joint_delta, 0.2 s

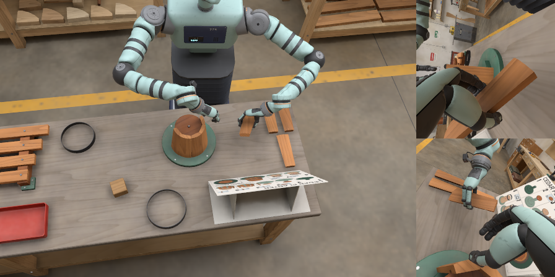R joints 89 42 -59 90 124 -81 24, 492 10 1033, -21 0 -98, 36 93 -7, 29, tips 12 18 104, 17 60 105, 3 60 105. L joints 46 69 -37 109 124 -63 -64, 485 184 929, 44 -21 -88, 30 95 -8, 30, tips 13 -18 104, 18 -61 105, 3 -61 105. Torso joints 226. Base. Camera 1271 -78 2381, -45 5 -89, 3 100 4

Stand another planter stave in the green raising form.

R527499469505475513605499t500500500i500499500m500499500 L467486522560458538452485t501488498i500511498m500504499 B500500500
